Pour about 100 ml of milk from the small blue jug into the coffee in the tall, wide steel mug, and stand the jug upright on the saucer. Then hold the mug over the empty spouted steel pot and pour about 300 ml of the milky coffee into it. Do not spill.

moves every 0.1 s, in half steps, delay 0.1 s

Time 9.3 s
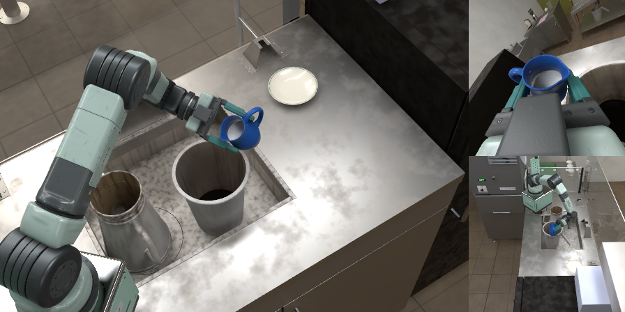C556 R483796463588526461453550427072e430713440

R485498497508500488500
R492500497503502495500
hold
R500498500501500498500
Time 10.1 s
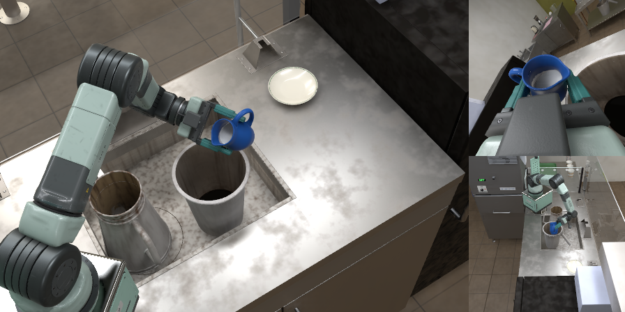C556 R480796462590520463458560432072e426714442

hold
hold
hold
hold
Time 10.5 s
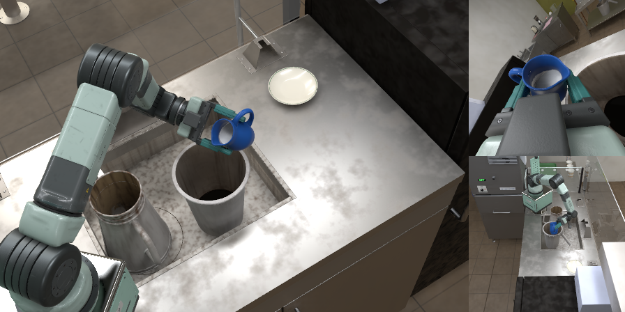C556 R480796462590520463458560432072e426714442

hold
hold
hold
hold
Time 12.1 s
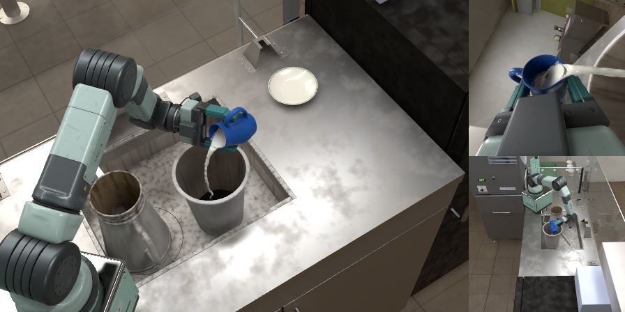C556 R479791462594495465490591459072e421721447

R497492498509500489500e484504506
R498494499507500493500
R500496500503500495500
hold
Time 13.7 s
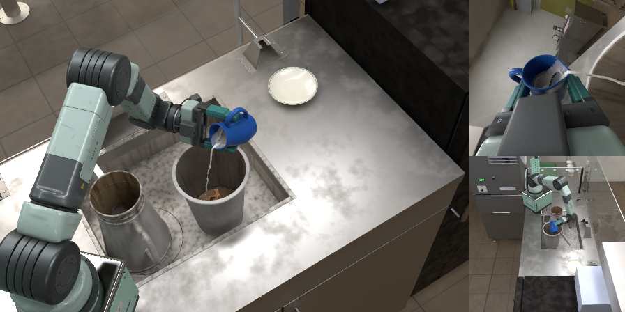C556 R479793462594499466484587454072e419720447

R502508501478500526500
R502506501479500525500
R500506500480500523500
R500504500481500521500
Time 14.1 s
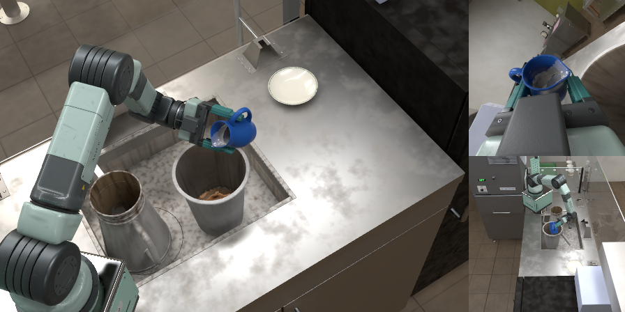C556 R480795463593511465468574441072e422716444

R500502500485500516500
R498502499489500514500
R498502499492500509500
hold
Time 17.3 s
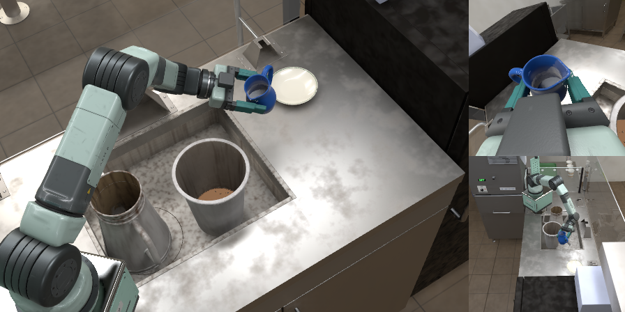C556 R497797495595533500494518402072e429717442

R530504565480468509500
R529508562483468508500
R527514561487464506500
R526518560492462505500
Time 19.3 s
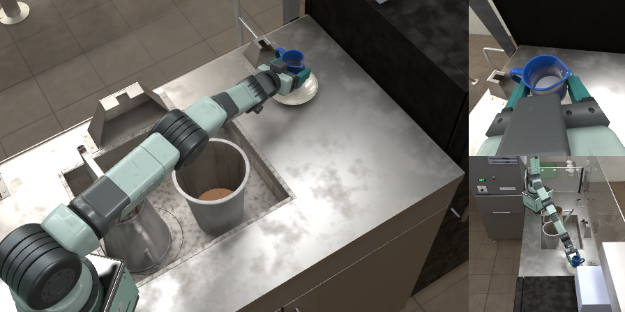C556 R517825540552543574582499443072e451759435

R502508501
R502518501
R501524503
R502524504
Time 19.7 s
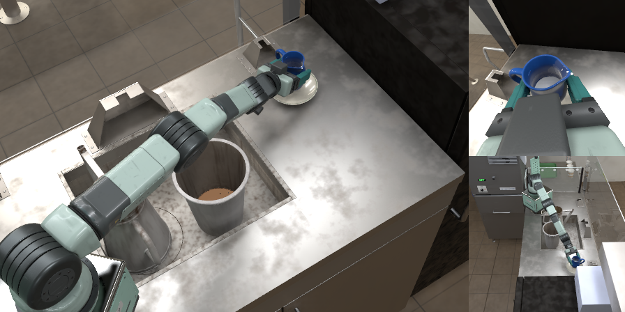C556 R517827540552543574582500443072e451762436

R502524501
R501516498
R500506500
R499504502500500500514
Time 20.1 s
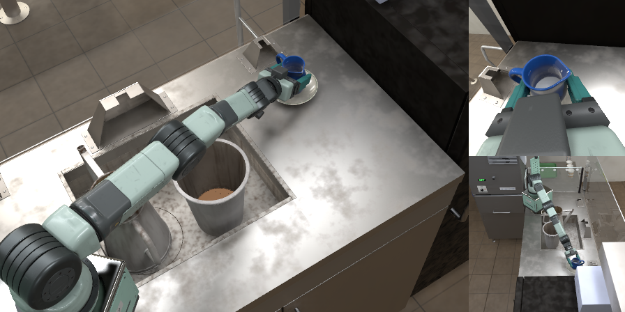C556 R517832541552543574582500443072e449769436

R499500502500500500512
hold
hold
hold
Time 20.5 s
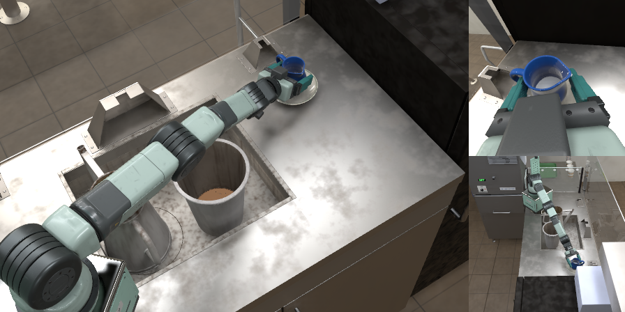C556 R517832541552543574582500443084e448769436

hold
R495496490
R487488480
R476472463e546406473
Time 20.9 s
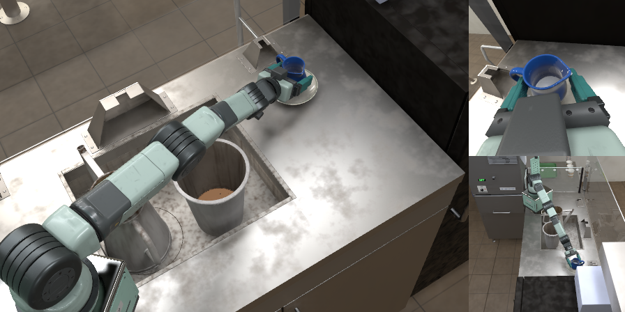C556 R517832540552543574582499443084e450767435

R463466450499498502497
R459460445494492501500
R453462443487482499500
R459468450481476497497
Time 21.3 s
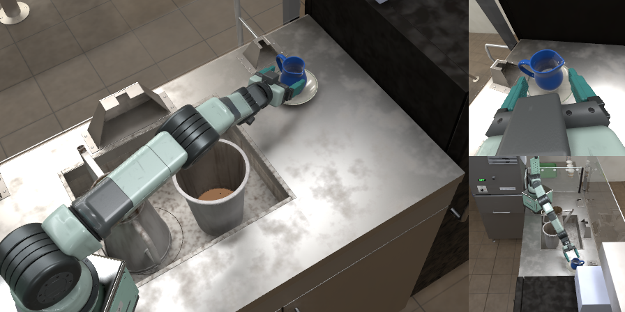C556 R510825531550544574583499444081e459746429

R468478465478472498494
R476484475478468498500
R477488476476468496497
R477488476476468496500
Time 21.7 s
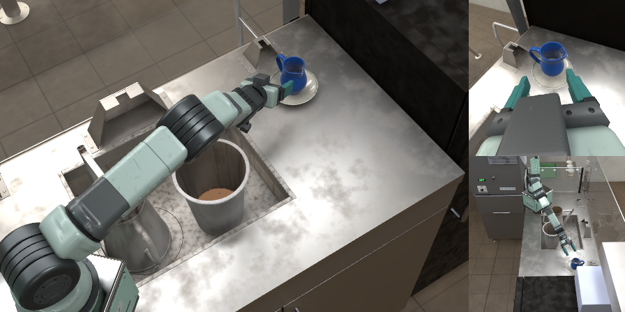C556 R503820522537554576592490463075e462732422

R477486476476468496496
R479486474478470498500
R475486476478470498497
R477486476476468496500
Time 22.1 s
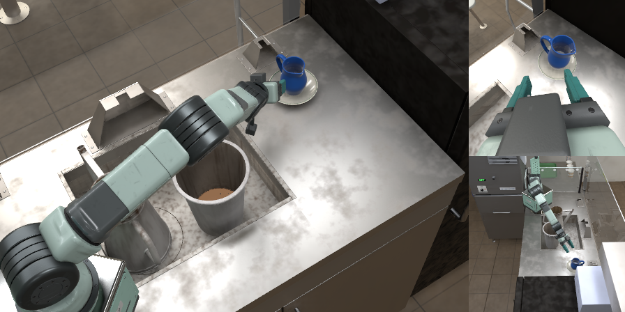C556 R498817517521565573598483487068e465725416

R477486476476468496497
R479484474478470498500
R479484474478470498497
R480486473478470498500
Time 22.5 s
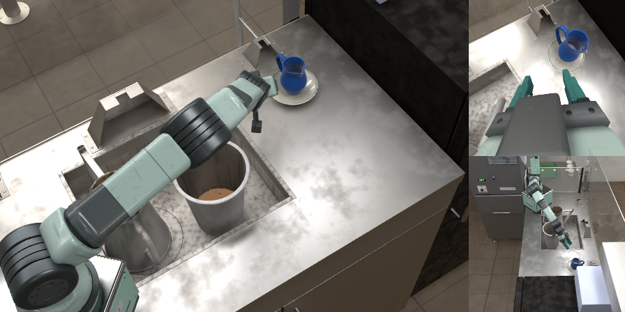C556 R493814512508577564597480512062e466722411

R477486473478470498496
R480484473476468496500
R479484474476468496497
R480486473478470498500
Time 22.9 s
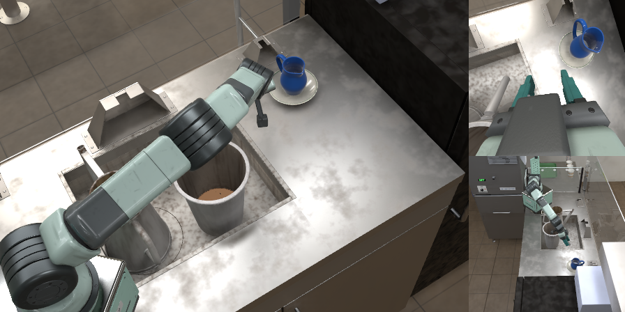C556 R488810506497586551591482537055e466719410

R480484473478470498497
R478484471476470496500
R480484473477470495496
R481486471479468496500
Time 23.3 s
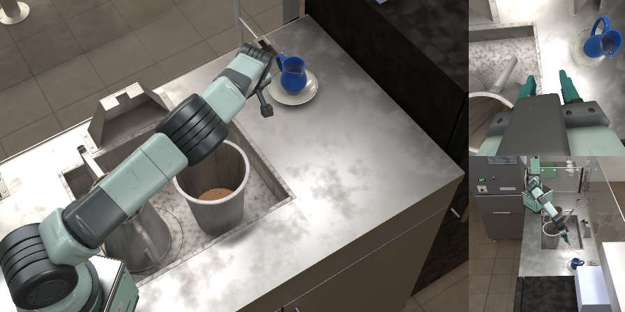C556 R484807500490593534580488559049e465717411

R479488470478468498500
R478496467476470496500
R476502463476470496500
R473508461476470496500
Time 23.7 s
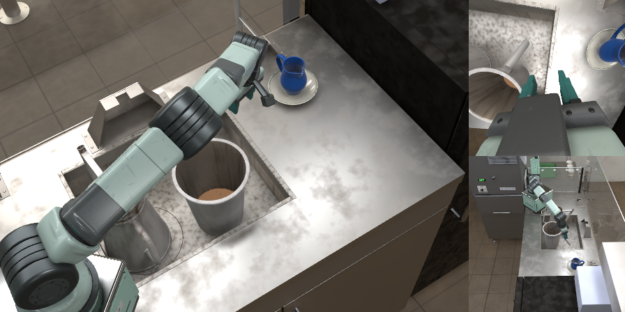C556 R480805493487598515564497577045e462716414

R472514458476470496500
R472518458478470498500
R472518455476468496500
R474516459479470496500
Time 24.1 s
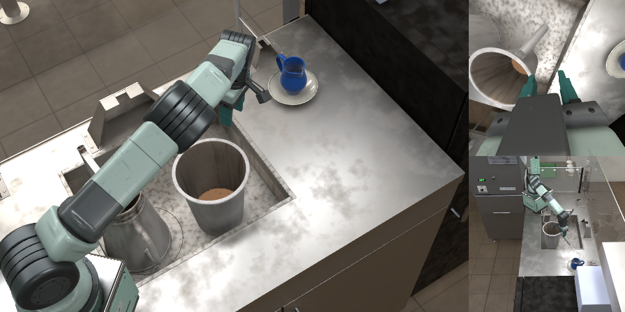C556 R474807485488599496545509589045e460715416

R475516462481472497500
R482512469483480496500
R487508480488486497500
R493504488494492498500
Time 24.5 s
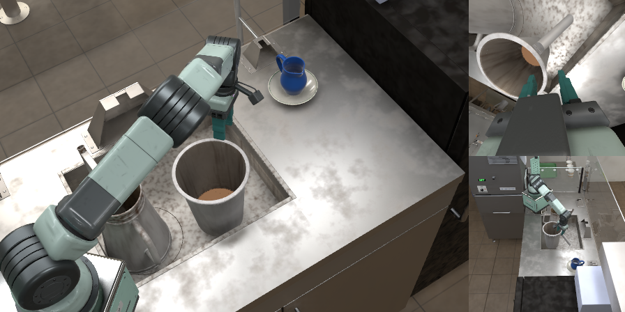C556 R469811477493598480528521594045e457714419

hold
hold
hold
R498508499
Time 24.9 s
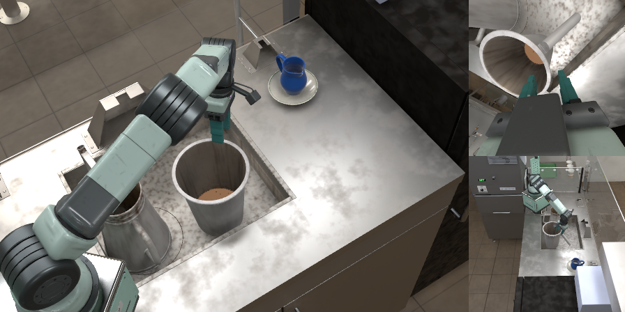C556 R468811475494597477525523594045e456713420

R496520495
R495536490
R494548487499500502497
R494552487
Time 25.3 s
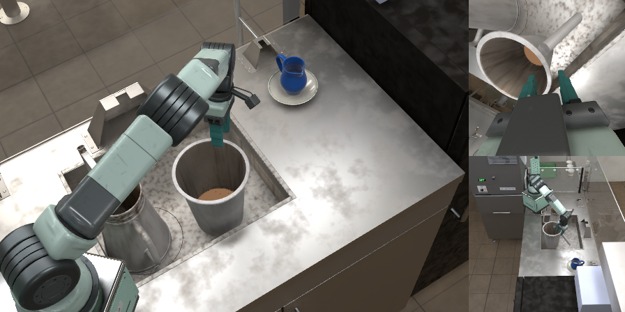C556 R467815474494597477525523594045e457715420

R494554487
R496554488
R496550488501500498497
R497540491
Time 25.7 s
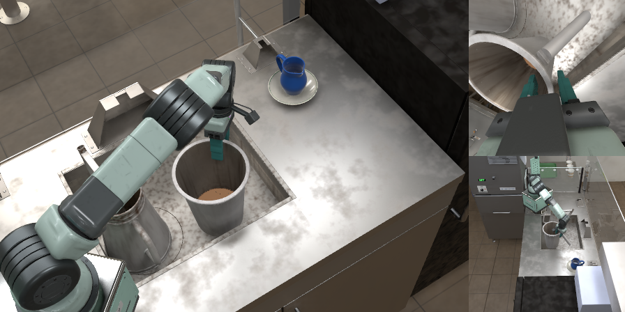C556 R466827472494597477524524594042e458720421

R497528493
R499514497
hold
hold
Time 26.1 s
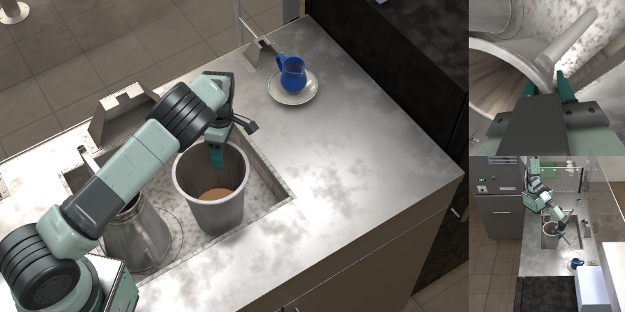C556 R466833470494597477525524594039e459723422

R500498500500500500461
hold
hold
hold
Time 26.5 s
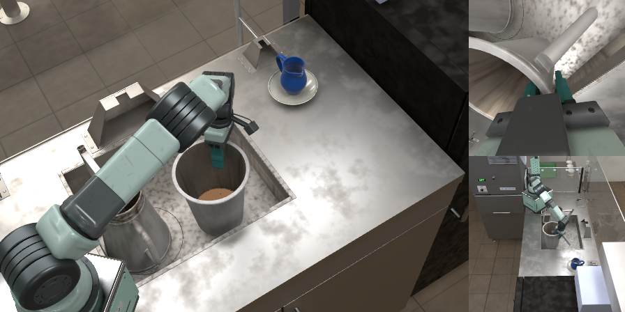C556 R466833470494597477525524594026e459723422

hold
hold
hold
R501492498
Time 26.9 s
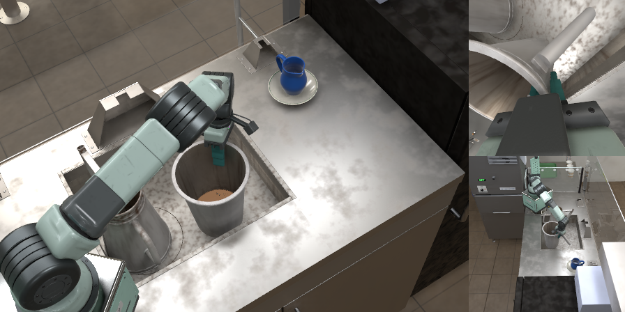C556 R466833470494597477525524594016e459723422

R501482498
R502464501
R502446501
R500424500493500503500
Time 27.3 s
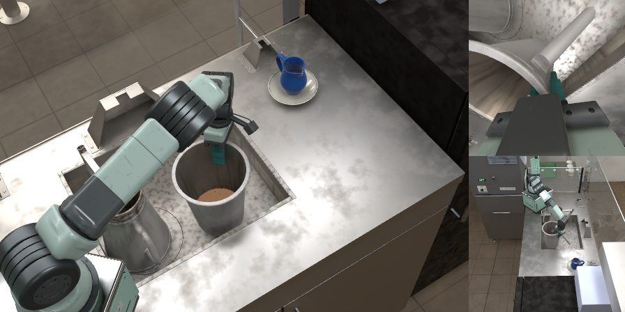C556 R466830470495598479525521594016e459720421

R500418500
R499424502
R500442500
R498458499
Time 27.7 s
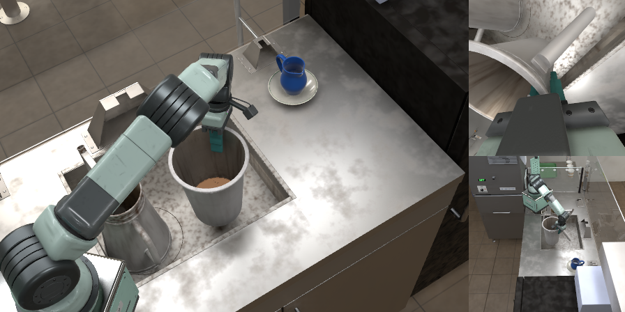C556 R466816470494597478525523594016e457712418

R500470500
hold
hold
R499494497494500501500
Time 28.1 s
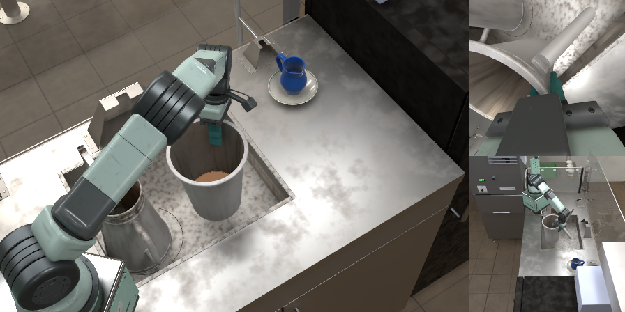C556 R466810470494597478525522594016e456708416

R499492497493500503500
hold
hold
R500486500
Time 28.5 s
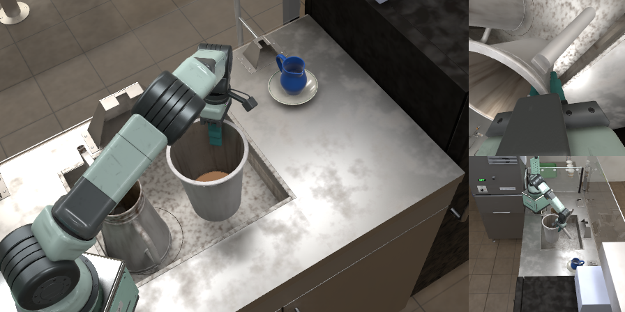C556 R466810470494597477525524594016e456709416

R501474498
R501456498494502501500e500484486
R503446492497506501500e500474478
R511446483497516501500
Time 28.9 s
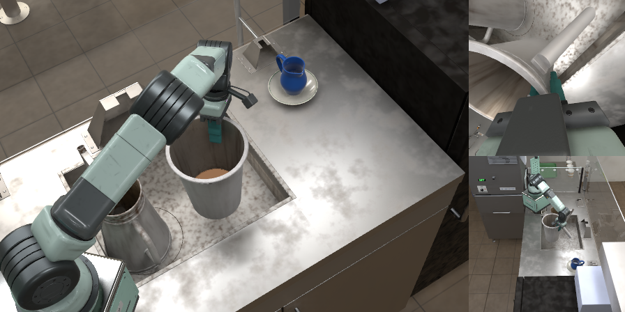C556 R466806470494597477525524594016e456707415

R517456473500526500500
R520470465501532498500
R519480463502534497500
R516486465501532498500
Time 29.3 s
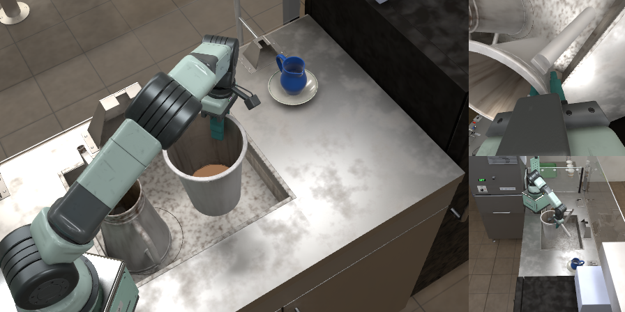C556 R469798465491598482541520589016e456700408

R516484465502532497500
R512482463502532497500
R509482463503530495500
R508482462504530493500
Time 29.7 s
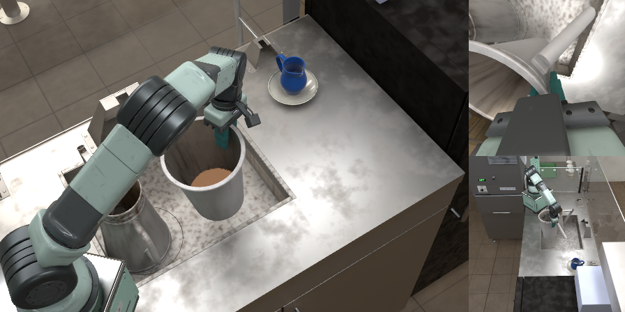C556 R473796458492599489562514577016e454693400

R506480461504530493500
R504478460504532493500
R501480462505532492500
R500480464505530489500
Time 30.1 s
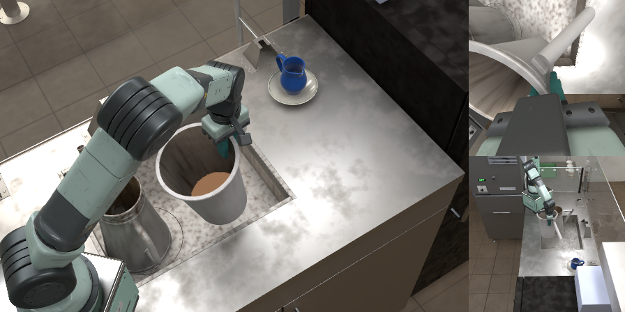C556 R474794450497600497579504561016e449685393

R496478462505528489500
R494476461505528489500
R492476461503530488500
R489476462503530488500
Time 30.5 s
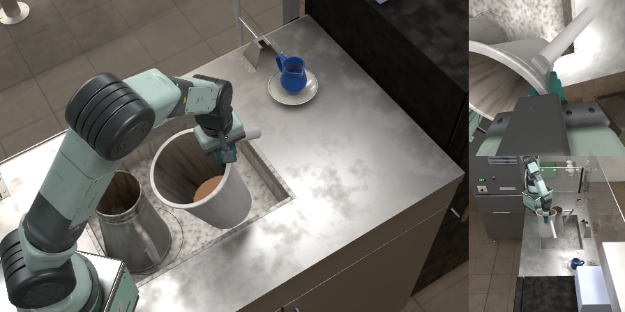C556 R474790441509600503592491539016e437674388

R488476464504528486500
R485476464504526483500
R482474465502526482500
R480474465500528481500
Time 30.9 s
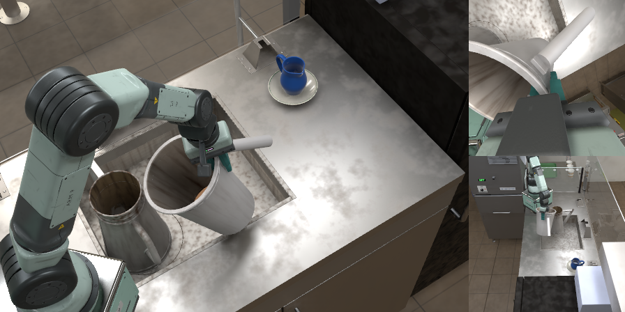C556 R471787434520598503596480521016e428670386

R479476470500526481500
R486482481500516488500
hold
hold
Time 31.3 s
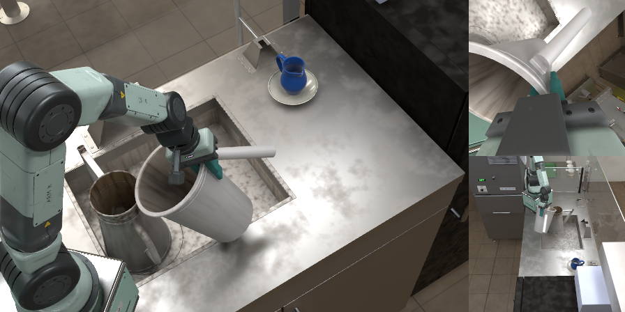C556 R468783428533594499594467505016e418665386

R497494501502500501500
R497494501503500499500
R500494500503500499500
hold
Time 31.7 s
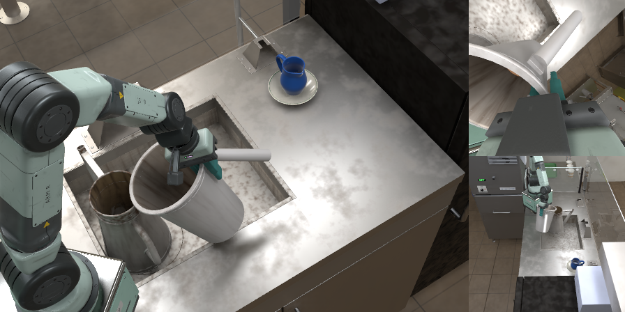C556 R468783428533594500594467504016e417665385

hold
R488486490501512491500
R476478478501522484500
R470474473499524480500
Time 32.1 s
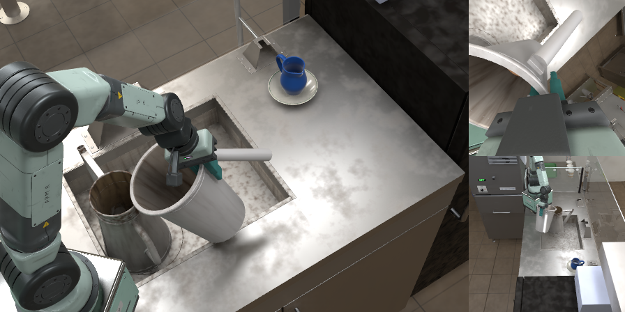C556 R467782427535594499594465501016e415665385

R469474475499522480500
R468474479498522482500
R469476482498520482500
R468476484496520481500
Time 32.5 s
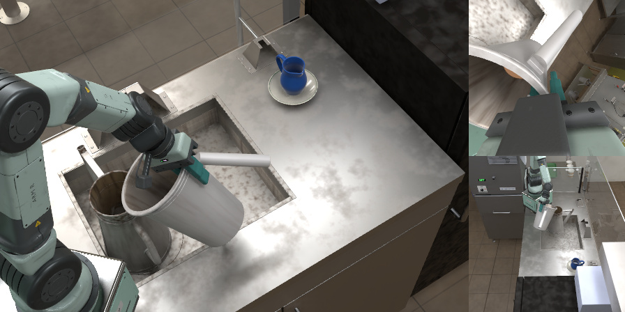C556 R461778422549587491586451486016e407663383

R468476487496518481500
R469478489495516482500
R469478492495514482500
R469478497495512482500
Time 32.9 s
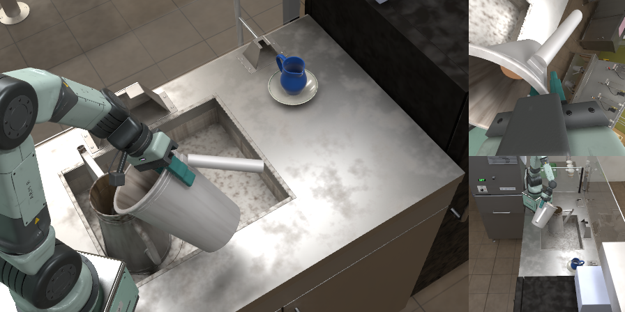C556 R455774419558579481575438477016e404662384

R471478498495510482500
R471480500495510482500
R473484501493508481500
R479488503492506483500
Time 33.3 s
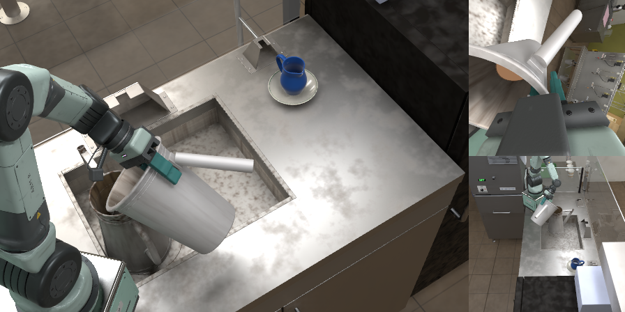C556 R448770418566570472565429473016e402663387

R482490502494502484500
R485490505495502485500
R488492504494502487500
R491494503494502487500
